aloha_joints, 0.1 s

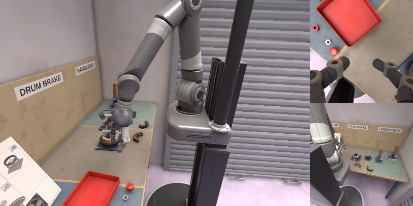R joints -41 6 -8 141 -1 24 71, 382 218 190, 18 14 -97, 66 -75 1, 45, tips 0 -35 176, 30 125 157, 0 33 178, -30 124 157. Torso joints 799. Base. Camera 178 810 636, 7 -92 -38, -100 -9 4
[-0.723, 0.097, -0.148, 2.459, -0.011, 0.419, 1.235, 0.29, 0.000, -0.035, 0.176, 0.030, 0.125, 0.157, 0.000, 0.033, 0.178, -0.030, 0.124, 0.157, 0.799, 0.000, 0.000, 0.000]

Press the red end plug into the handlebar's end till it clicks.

[-0.855, 0.128, -0.168, 2.472, -0.088, 0.298, 1.578, 0.29, 0.000, -0.035, 0.176, 0.030, 0.124, 0.157, 0.000, 0.033, 0.178, -0.030, 0.125, 0.157, 0.799, 0.000, 0.000, 0.000]
